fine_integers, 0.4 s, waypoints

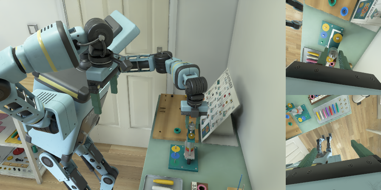R 328 -281 509, 0 0 -100, 0 -100 0, 110. L 574 38 214, 0 0 -100, 97 23 0, 33. Base. Camera 633 -846 904, -27 81 -52, 95 30 -2
32793,-28110,50901,-31406,-19,-7,11000,57377,3806,21376,-19525,-24585,29,3345,0,0,0

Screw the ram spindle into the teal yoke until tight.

32768,-28129,50889,-31407,-19,-7,11000,57377,3794,21380,-20228,-24009,28,45,-4,13,0
